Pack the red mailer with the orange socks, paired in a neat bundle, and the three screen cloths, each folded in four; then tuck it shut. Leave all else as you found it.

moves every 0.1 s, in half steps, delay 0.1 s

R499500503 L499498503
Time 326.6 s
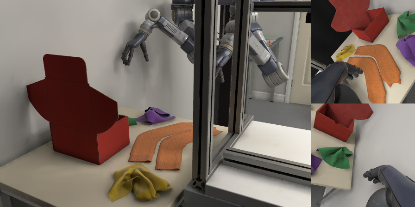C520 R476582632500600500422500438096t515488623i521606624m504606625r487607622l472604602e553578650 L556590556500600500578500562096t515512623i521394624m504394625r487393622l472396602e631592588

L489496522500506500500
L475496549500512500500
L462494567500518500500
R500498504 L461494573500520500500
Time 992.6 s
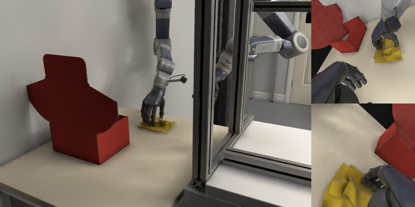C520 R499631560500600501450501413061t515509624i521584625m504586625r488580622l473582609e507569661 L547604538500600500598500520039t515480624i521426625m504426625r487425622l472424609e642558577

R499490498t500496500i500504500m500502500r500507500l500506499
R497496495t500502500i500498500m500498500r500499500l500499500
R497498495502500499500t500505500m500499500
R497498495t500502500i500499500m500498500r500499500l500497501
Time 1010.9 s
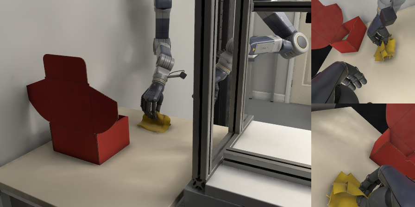C520 R497626558498600497450497413001t516541623i521557625m504557625r487553622l472554609e507569662 L547604538500600500598500520039t515480624i521426625m504426625r487425622l472424609e642558577

R501518506
R501520506
R502518503
R501510502t500505499i500496499m500498500r500501500l500501500
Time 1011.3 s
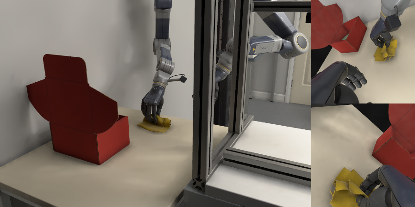C520 R498630559498600497450497413001t516541623i521557625m504557625r487553622l472554609e507569662 L547604538500600500598500520039t515480624i521426625m504426625r487425622l472424609e642558577

Rt500497501i501500500m500501500r500505500l500506500
R498500501t499493501i500503500m500503500r500508500l500507500
Rt499492501i500503500m500504500l500507500
Rm500503500
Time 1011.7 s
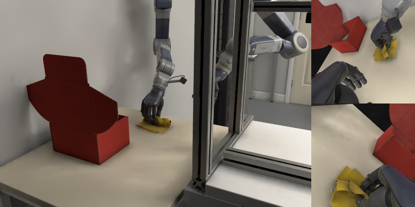C520 R498631559498600497450497413007t515537624i521559625m504559625r487559621l472560609e507569662 L547604538500600500598500520039t515480624i521426625m504426625r487425622l472424609e642558577

Rt500495500i500503500m500503500r500504500l500505500
R500498500i500503500m500503500
hold
hold
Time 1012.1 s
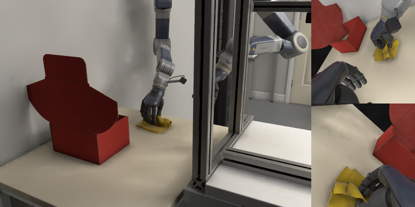C520 R497631559498600497450496413017t515531624i521562625m504563625r487563622l472565609e507569661 L547604538500600500598500520039t515480624i521426625m504426625r487425622l472424609e642558577

Rt500497500i500504500m500503500r500504500l500503500
R500500500i500503500
Rt500497500
hold
hold
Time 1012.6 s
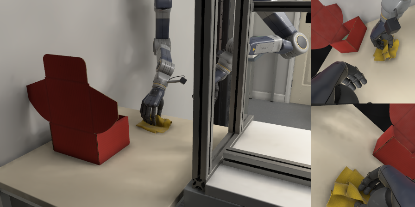C520 R497631558498600497450497413023t515528624i521566625m504566625r487567622l472568609e507570661 L547604538500600500598500520039t515480624i521426625m504426625r487425622l472424609e642558577

R499496503
hold
R501494502
R501494502
R501492502
